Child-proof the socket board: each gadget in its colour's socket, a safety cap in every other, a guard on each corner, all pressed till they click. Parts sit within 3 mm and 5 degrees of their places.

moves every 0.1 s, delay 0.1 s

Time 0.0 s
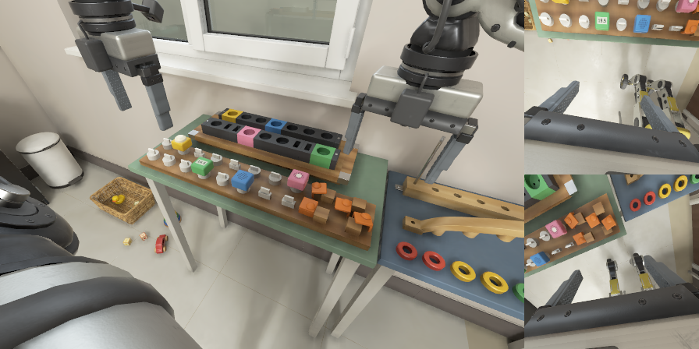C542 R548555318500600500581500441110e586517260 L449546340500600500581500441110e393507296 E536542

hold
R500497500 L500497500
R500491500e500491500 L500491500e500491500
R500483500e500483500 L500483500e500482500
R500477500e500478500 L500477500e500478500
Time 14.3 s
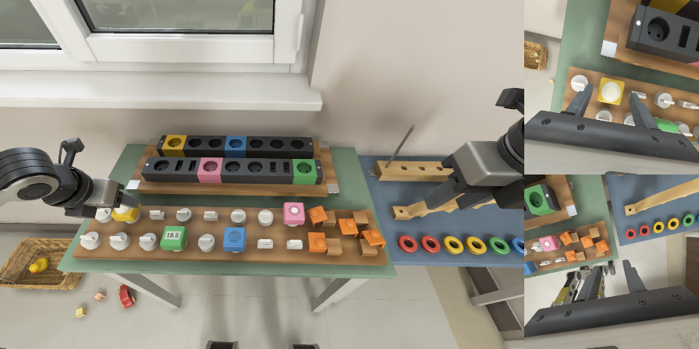C552 R575578296500599514600500497040e629527244 L417613319501594534600500497064e371537249 E502552

R544513481502501500500
R542513483502500500500e494496445
R535510486
R525507490501500499500
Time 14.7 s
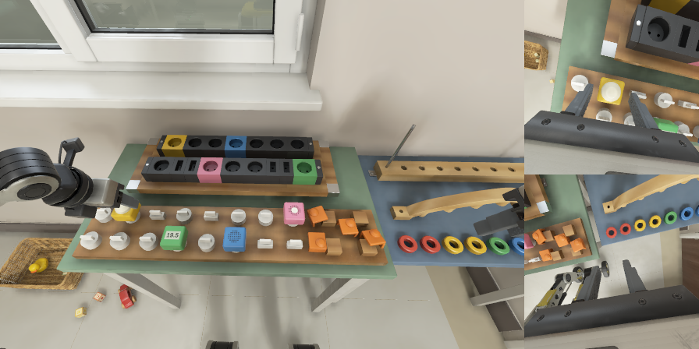C552 R594584288500599517600500497040e628525217 L417613319501594534600500497064e371537249 E502552

R513504494
hold
hold
hold
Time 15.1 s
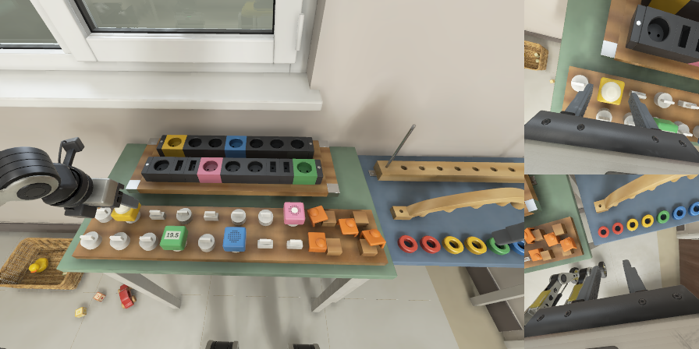C552 R599585285501598517600500497040e626524209 L417613319501594534600500497064e371537249 E502552

hold
L500510500
L500519500
L501518500
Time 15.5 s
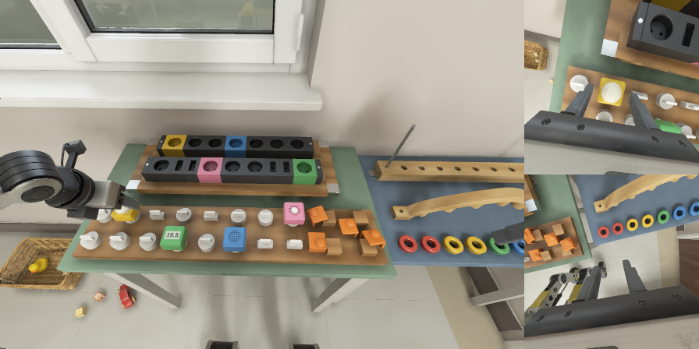C552 R599585285501598517600500497040e626524210 L417616319501594534600500497064e371538249 E502552

L500511500
L500505500
L500502500
L500501500
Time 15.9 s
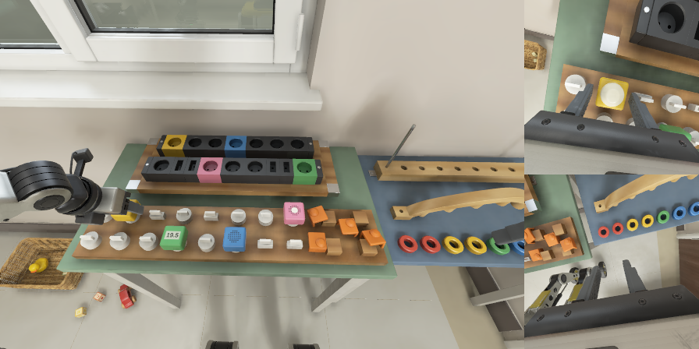C552 R599585285501598517600500497040e626524210 L417620319501594534600500497064e372540250 E502552

hold
L500500500500500500460
L500500500500500500460
L500500500500500500460
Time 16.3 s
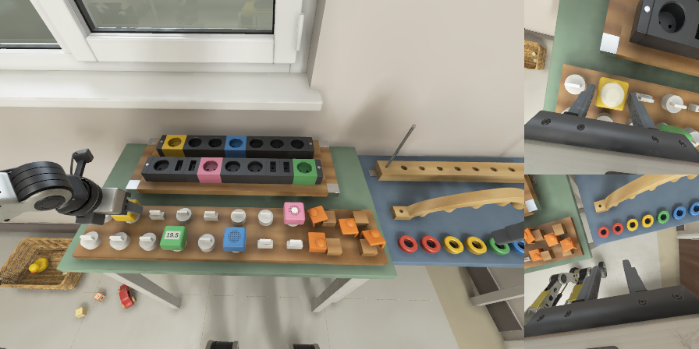C552 R599585285501598517600500497040e626524210 L417620319501594534600500497047e372540250 E502552

L500500500500500500490
L500497500500500500490
L500486500500500500490
L500472501
L501459502
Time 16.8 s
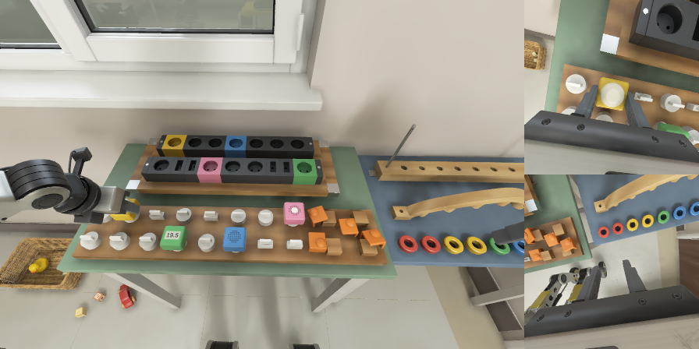C552 R599585285501598517600500497040e626524209 L417618319501594534600500497047e372539250 E502552

L502452506
L507461521
L513475538
L517488548
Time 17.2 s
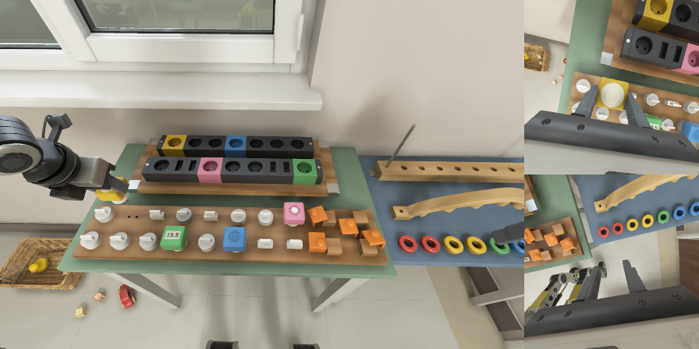C552 R599585286501598517600500497040e626524210 L418599323501594534600500497047e371536251 E502552

L519497551e521523545
L519500552e525517545
L518500552
L518501552
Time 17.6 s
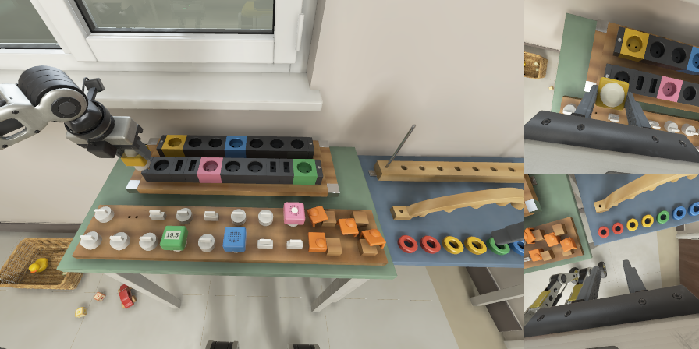C552 R599585285501598517600500497040e626524210 L426597345501594534600500497047e381546270 E502552

L518501551
L515504544
L511507534
L505507519
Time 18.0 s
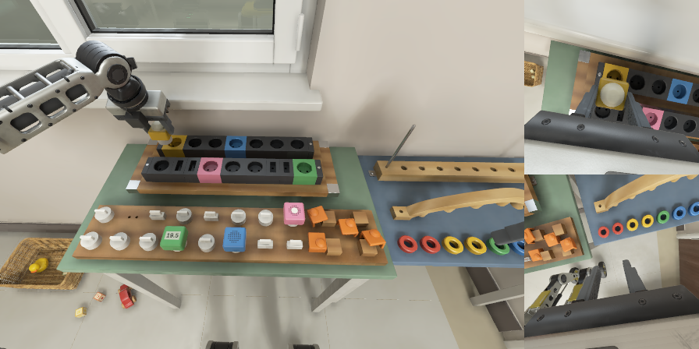C552 R599585285501598517600500497040e626524209 L434597367501594533600500497047e395550287 E502552

L501505506
L499503501
L500502500
hold
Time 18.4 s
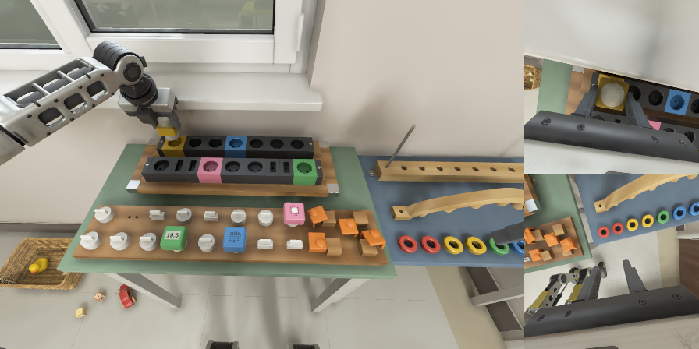C552 R599585285501598517600500497040e626524210 L436600372501594534600500497047e400551290 E502552

hold
hold
L499509500
L499517500
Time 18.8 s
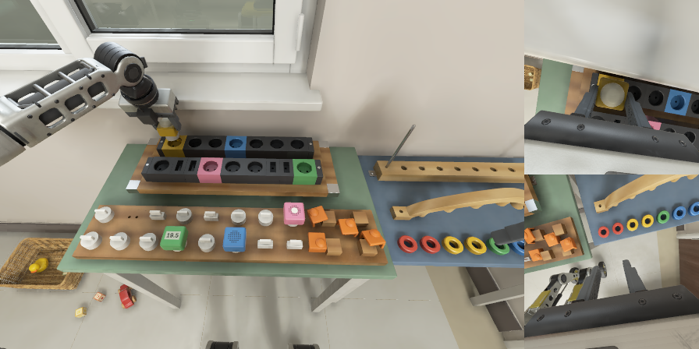C552 R599585285501598517600500497040e626524210 L436600372501594534600500497047e400551290 E502552

L500518500
L500515500
L500515500
L500515500
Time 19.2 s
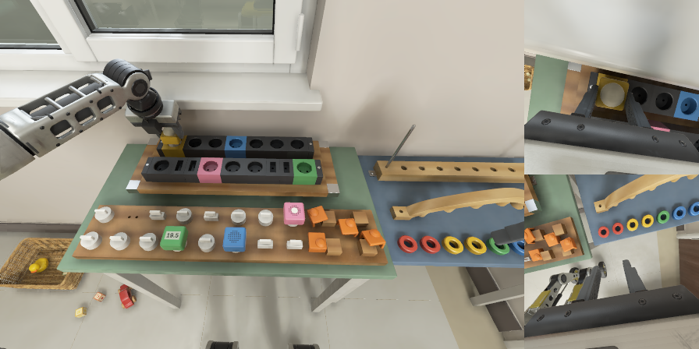C552 R599585285501598517600500497040e626524210 L436608372501594534600500497047e401554290 E502552

L500516500
L500523500
L500524500
L500522499
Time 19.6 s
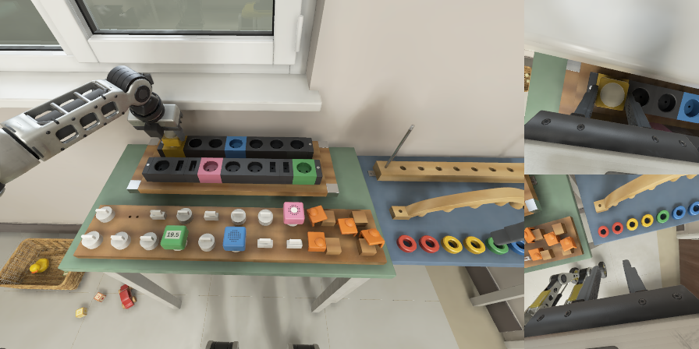C551 R599585286501598518600500497040e626524211 L435610373501593536600500497047e401555291 E502552

L500511499e499499500
L500500499
L500498499
hold
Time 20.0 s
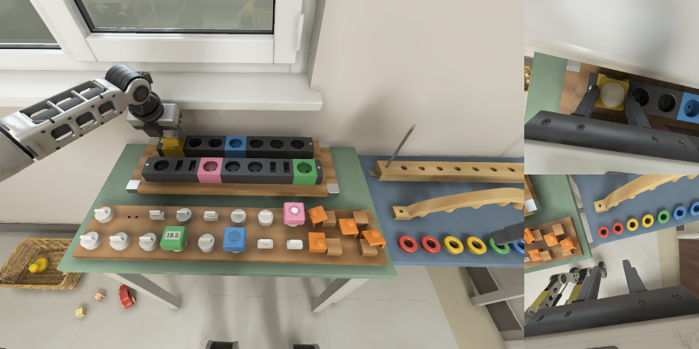C552 R599585285501599517600500497040e626524209 L436609372501593536600500497047e400554289 E502552

L500497500
hold
L500497500498500500510
L500497500499500500509
L500498499
